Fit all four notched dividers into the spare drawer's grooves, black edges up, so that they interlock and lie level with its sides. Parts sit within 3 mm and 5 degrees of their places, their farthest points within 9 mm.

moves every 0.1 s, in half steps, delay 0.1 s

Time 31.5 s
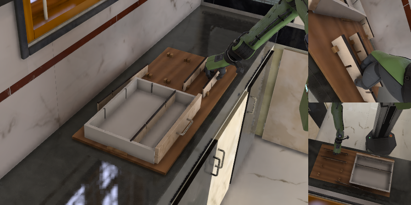C535 R577747648515591540403505525008t515534624i521557626m504557625r487558622e634642609

Rt500504500m500495500r500495500
Rt501511496i499493497m500497498r500495500
Rt503525489i498486493m500495496
Rt505535481i498479489m501492494
Rt504532483
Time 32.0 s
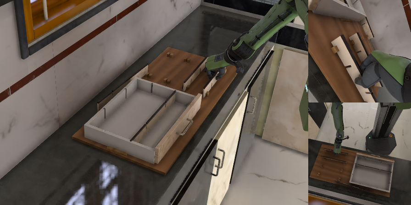C535 R577747648515591540403505525001t515538624i521555626m504552625r487551622e634642609

Rt504532483i499477489m501489495r501494497
hold
hold
Rt505531484
hold
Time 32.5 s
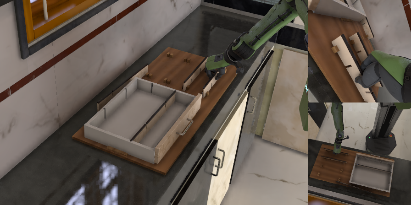C535 R577747648515591540403505525000t516539623i520555626m504552625r487549621e634642609

hold
Rt504532483
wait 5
R500496500
R500484500e498484500
R500466498e498466500
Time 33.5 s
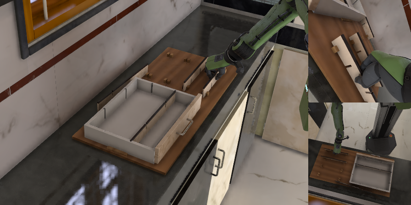C535 R577747648515591540403505525000t516539623i520554626m504552625r487549621e634642609

R501452498e496454501
R501444498e494450501
R501444498e494452501
R504448499e498456500
R506448499e500456500
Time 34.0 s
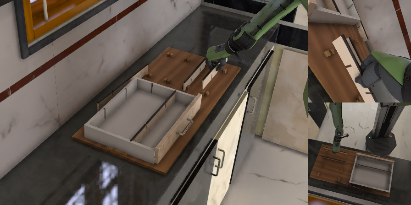C535 R576735648515590540403505525000t516539623i520555626m504551625r487548621e633630609

R505452497e500458500
R503462497e506462499
R503478497e506480499
hold
hold
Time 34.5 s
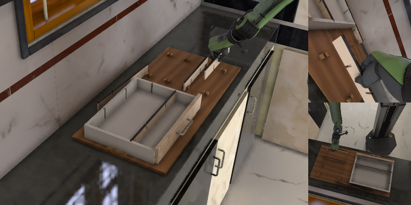C535 R577725648515591540403505525000t516539623i520555626m504551625r487548621e634620609

hold
hold
hold
B500500507
R500500500 B500500520
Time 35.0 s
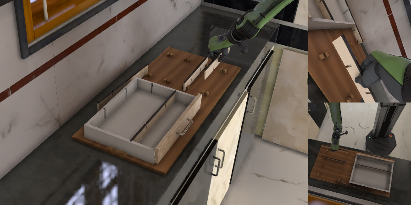C535 R577725648515591540403505525000t516539623i520555626m504551625r487548621e634620609

R498500499 B500500536
B500500550
R495498497 B500500560
R495498497 B500500567
B500500568
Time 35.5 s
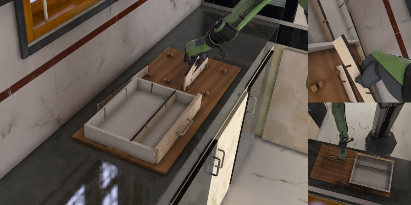C535 R549725635508591542400505508000t516539623i520555626m504551625r487548621e615620607

B500500566
B500500560
B500500550
B500500536
R502500501 B500500521
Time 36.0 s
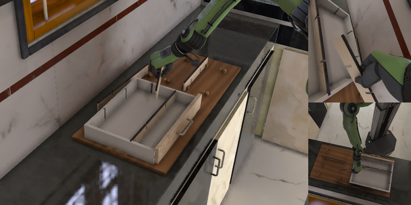C535 R516725611498590543401505485000t516539623i520555626m504551625r487548621e585620598

hold
R503500503
hold
hold
hold
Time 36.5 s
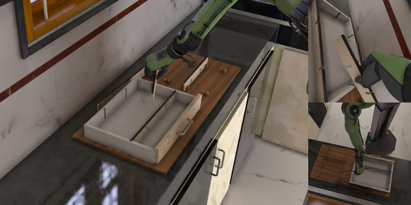C535 R513725608497591542402505483000t516539623i520555626m504551625r487548621e581620596

R487492483500492500500
R473484466498482500500
R462474448499472502500
R456470439499468502500
R457468437499464502500
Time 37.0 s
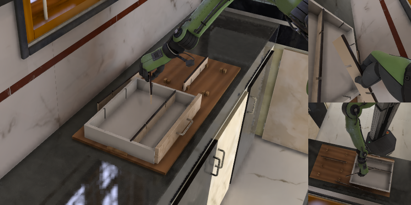C535 R507721600490591541405504468000t516539623i520555626m504551625r487548621e579619596

R464468437499464502500
R469468442499464502500
R474470445499464502500
R479472448499464502500
R483474451498464500500
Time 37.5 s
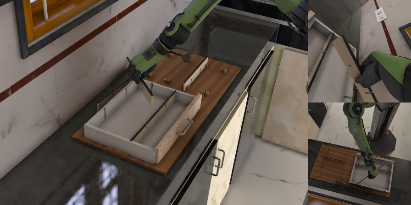C535 R497713583475591534422502438000t516539623i520555626m504551625r487548621e575614594

R488476452498464500500
R491476455499464502500
R496478458499464502500
R498480461498466500500
R503480462498466499500
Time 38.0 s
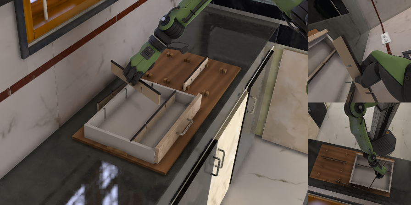C535 R494706570464591522447500415000t516539623i520555626m504551625r487548621e572610593

R505482464498464500500
R507484469498468500500
R509486477498472499500
R508490483498480499500
R506494490498486500500
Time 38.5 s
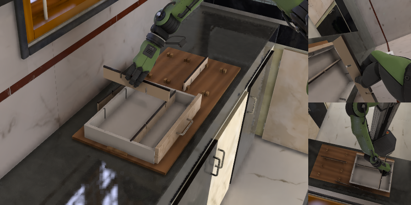C535 R495702562460591509475499403000t516539623i520555626m504551625r487548621e569607591

R503496495
hold
R501500498500500498500
hold
hold
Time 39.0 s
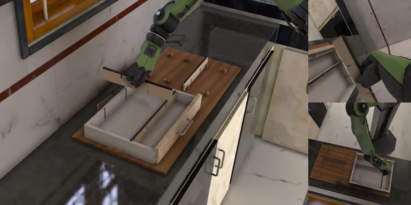C535 R496701561460591507479498402000t516539623i520555626m504551625r487548621e568606590

hold
R500508500e500508500
R500522500e500522500
R500536500e500536500
R498546500e500542500
R498554500e502546501
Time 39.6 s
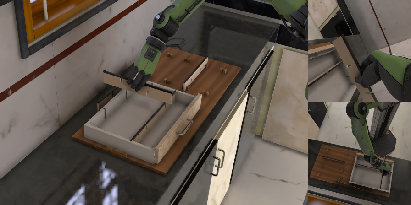C535 R496706561460591507479498402000t516539623i520555626m504551625r487548621e568611590

R498552499e502546501
R498548499e500544500
R496546499e500544500
R496548499e500544500
R496548499e500544500
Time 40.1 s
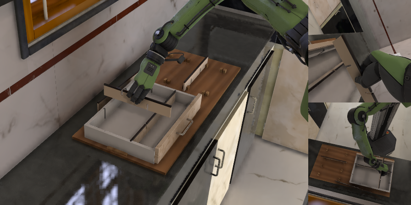C535 R497719561460591508478499402000t516539623i520555626m504551625r487548621e569624590

R496548499e500544500
R496540499e500542500
R495528497e498534499
R497512497
hold
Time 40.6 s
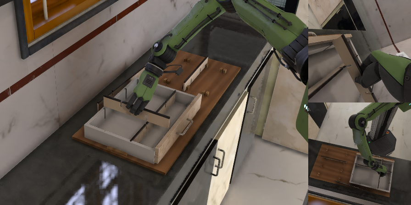C535 R496731561460591507479498402000t516539623i520555626m504551625r487548621e568635590

hold
hold
hold
R500502502500500502500
R501504504
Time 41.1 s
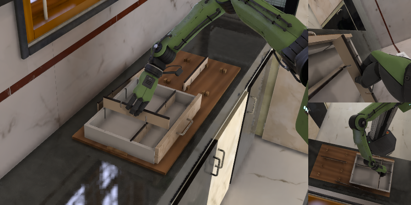C535 R496731561460591507479498402000t516539623i520555626m504551625r487548621e568635590

hold
hold
hold
R500504500
R500514500e498514499
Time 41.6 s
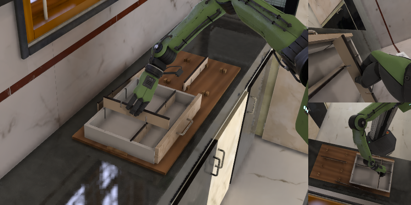C535 R496731561459591507479498402000t516539623i520555626m504551625r487548621e569636591

R500522500e498522499
R498520500e498520499
hold
R500502500
hold
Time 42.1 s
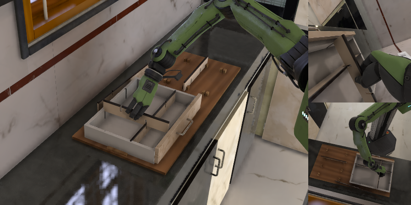C535 R496735561459591507479498402000t516539623i520555626m504551625r487548621e569640591

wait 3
R500502500
hold
R500504500
R500504500
R500506500
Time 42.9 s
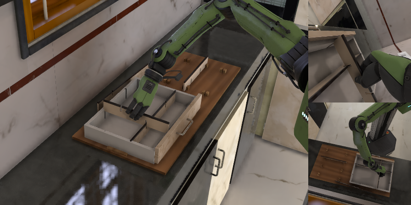C535 R496736561459591507479498402000t516539623i520555626m504551625r487548621e569641591

R500506500
R500508500
R500508500
R500508500
R500508500
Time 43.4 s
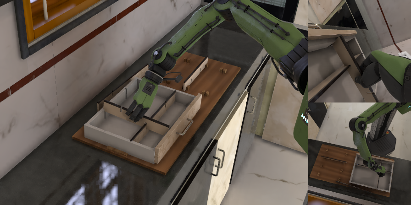C535 R496737561459591507479498402000t516539623i520555626m504551624r487548620e569642591

R500510500
R500510500
R500510500
R500512502
R500512502
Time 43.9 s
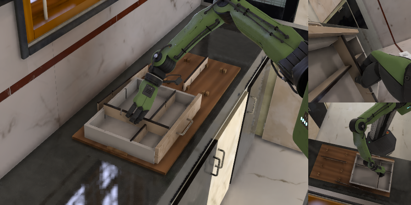C535 R496740561459591507479498402000t516539623i520555626m504551624r487548621e569645591

R500510500
R498510500
R500512500
R500512500
R500510502
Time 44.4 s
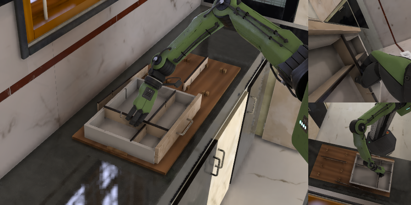C535 R496743561459591507479498402000t516539623i520555626m504551624r487548621e569648591

R500510502
R500510500
R500510500
R500510500
R500510500
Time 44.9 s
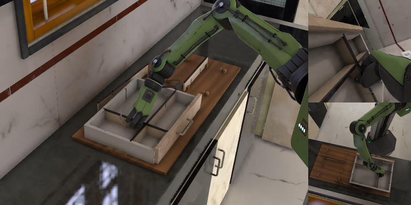C535 R496745561459591507479498402000t516539623i520554626m504551624r487548621e569650591

R500512502
R498502500
hold
hold
hold
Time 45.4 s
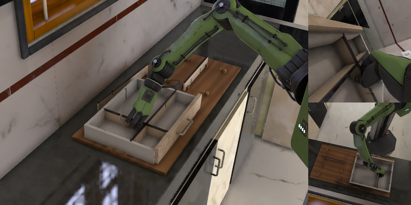C535 R496745561459591507479498402000t516539623i520554626m504551624r487548621e569650590

hold
Rt503519493i499487495m500495498r500498499
Rt500502500i500499500m500499500r500499500
Rt500499500i500501500m500501500r500501500
Rt500498500i500503500m500503500r500503500
Rt500497499i500504499m500504499r500505500
Rt500494499i500508499m500509500r500511500
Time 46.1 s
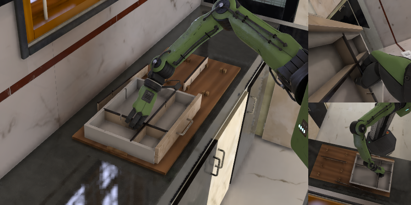C535 R496745561459591507479498402004t516536624i520557626m504553625r487550621e568650590

R500500500t499490500i501508500m500511501r500514501
Rt499493501r500512501
Rt499497501
hold
Rt500501500
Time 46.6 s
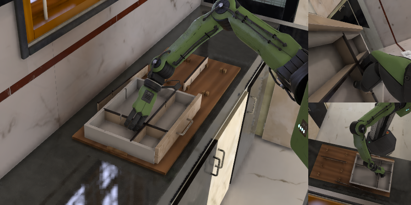C535 R496745561459591507479498402022t515528624i521565625m504565625r487566622e569651590

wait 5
R500500502
hold
hold
hold
R501498498
R501488498e500488500
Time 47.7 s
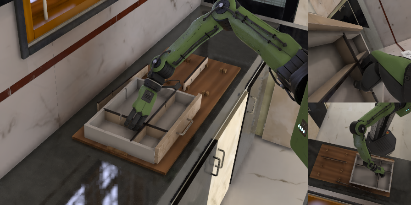C535 R496745561459591507479498402022t515528624i521565625m504565625r487566622e569651591

R500472500e500474500
R500458500e500462500
R502448500e500456500
R502444500e500454498
R502448500e500454500
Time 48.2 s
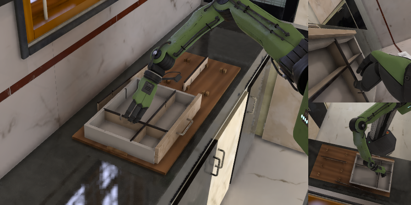C535 R495735561459591506479497402022t515528624i521565625m504565625r487566622e569642590

R504450501e500456500
R504452501e500458500
R504454501e500458500
R506452499e500458500
R506452499e500458500
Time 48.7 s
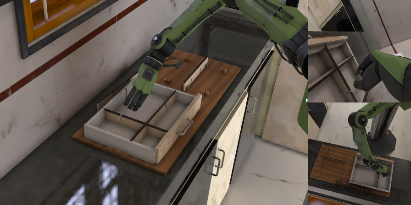C535 R495723561459591506480497402022t515528624i521565625m504565625r487566622e568630590

R504460501e500460502
R504472501e502468501
hold
R500498500
hold
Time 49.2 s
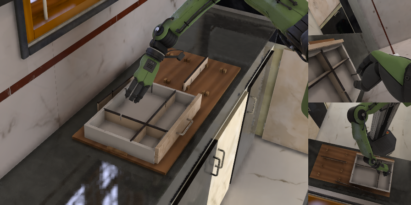C535 R496715561459591507479498402022t515528624i521565625m504565625r487566622e569620591

hold
hold
R492500510501506506500t500503500i500496500m500497500r501496500
R484502525505514511500t500504499i500497499m500498499
R477504541506522517500t501516496i499491497m500495498
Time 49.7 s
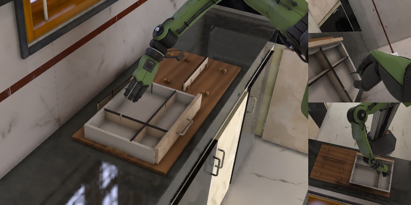C535 R494716563457590509476498403019t515529624i521563626m504563625r487564622e569621591

R474504552507528521500t500501500i500499500m500499500r500499500
R473502558509530520500t501509498i500494499m500497500
R474500562509530520500t499494502i500503501m500501501
R477498564511532520500t500503499i500498499m500499499
R479498565511532518500t499494502i500504501m500501500
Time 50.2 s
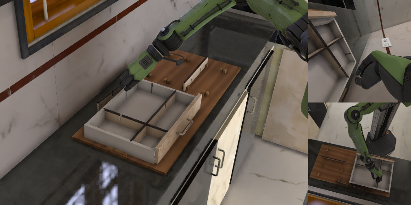C535 R487716579446579529451499413008t516537623i521559624m504561625r488562622e578630595

R482496566511532518500
R484496568510532516500m500501501
R486496569510534514500
R491496570512534514500
R493498570511534512500
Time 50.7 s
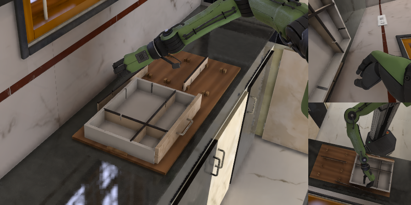C535 R483715599449568553426497432014t515532624i521561625m504562625r488562622e585641597

R495498571509536512500
R499498570509536510500
R501498570508536506500
R504502567508536506500
R506504565507538504500
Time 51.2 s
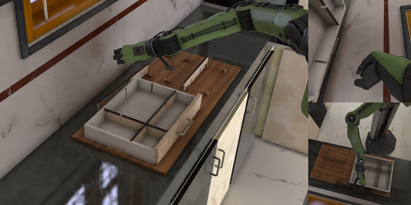C535 R483714620465559573408495460014t515532624i521561625m504562625r488562622e589654595

R507506562504538501500
R509508560502538500500
R510510555501538498500
R508512549499536496500
R508514541494536493500
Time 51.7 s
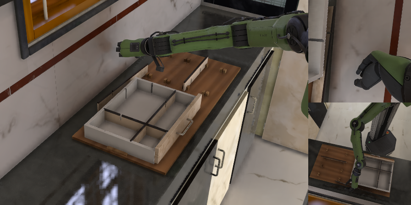C535 R487717636494557582400496495014t515532624i521561625m504562625r488562622e585667588

R508516533492536492500
R504520524487534491500
R501520512484530487500
R493518498480526486500
R488516484476524485500
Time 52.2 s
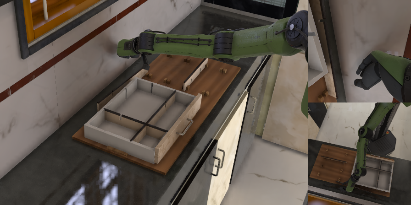C535 R489724642525565572404508526014t515532624i521561625m504562625r488562622e569673577

R482512469472518486500
R479506458470512487500
R478500452470506489500
R480494452473502492500
R484492461480500495500
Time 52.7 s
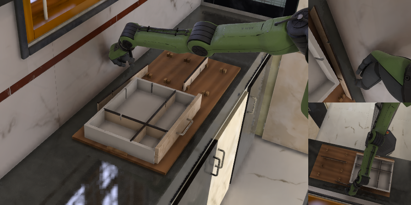C535 R485726631541577548409528532014t515532624i521561625m504562625r488562622e548662565

R491492471487500497500
R496496484492500500500
hold
R500498500500500500500
hold
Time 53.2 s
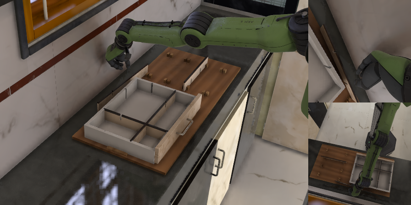C535 R483725625542581541410532529014t515532624i521561625m504562625r488562622e542653562

R500500500
hold
R500508500e500510500
R500524500e500526500
R500538500e500540500
R498548500e500546500
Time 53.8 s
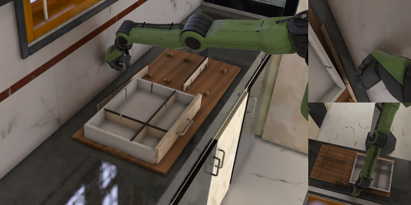C535 R483729625542581541410532529014t515532624i521561625m504562625r488562622e542659562

R500556500e501548498
R500552500e500548500
R498544500e500546500
R498542500e500544500
R498540500e500542500
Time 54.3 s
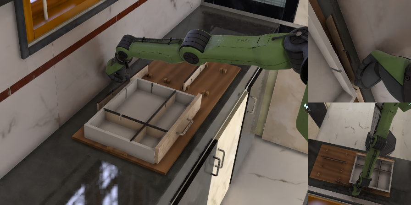C535 R483742625542581542410532529014t515532624i521561625m504562625r488562622e542669562

R498530500e500538502
hold
R500502500
hold
hold
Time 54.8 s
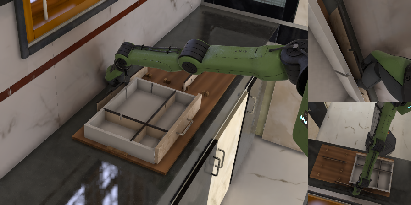C535 R482748625542581541410532529014t515532624i521561625m504562625r488562622e542676562

hold
R500500500
hold
hold
hold
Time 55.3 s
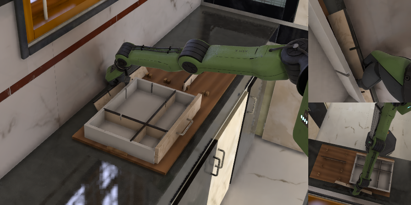C535 R483748625542581541410532529014t515532624i521562625m504562625r488562622e542676562

hold
Rt500505500i500496500m500495500r500495500
hold
Rt500505500i500496500m500495500r500494500
Rt500505500i500495500m500495500r500494500
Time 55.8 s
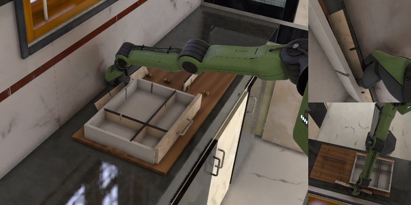C535 R483748625542581541410532529008t515536624i521559625m504558625r488558622e542676562

Rt500504500i500495500m500495500r500494500
Rt500500499i500495500m500494500
Rt501514495i500494497m500497498r500498499
Rt503528487i499487494m500495496r500496498
Rt505539479i499482490m501493494r501494497
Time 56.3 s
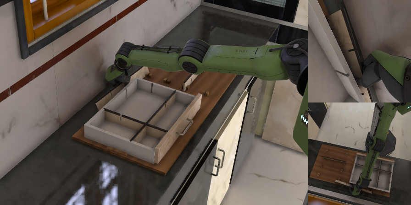C535 R483748625542581541410532529002t515536625i521554626m504553626r488552622e542676562

Rt505536481m501491495
Ri500480490
Rr500498499
Ri502479490
Rt503535481
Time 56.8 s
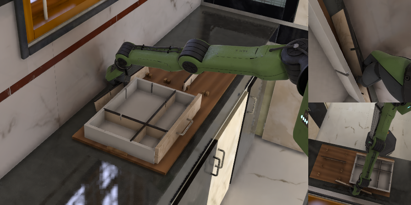C535 R483748626542581541410532529000t516540624i521556625m505553624r488549621e542676562

hold
Rt504534481i499479490
hold
hold
Rt503534481
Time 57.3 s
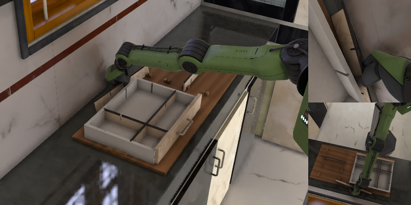C535 R483748625542581541410532529000t516540624i519556625m505553624r487550621e542676562

hold
hold
hold
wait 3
R500498500
R500490500e500490500
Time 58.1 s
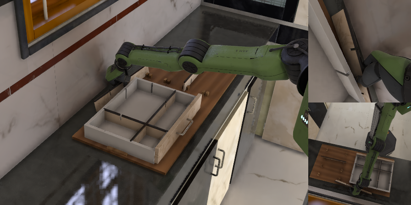C535 R483748625542581541410532529000t516540624i519556625m505553624r487550621e542676562

R500474500e500476500
R500458500e500462500
R502448500e500458502
R502444500e500454502
R502452500e500456500
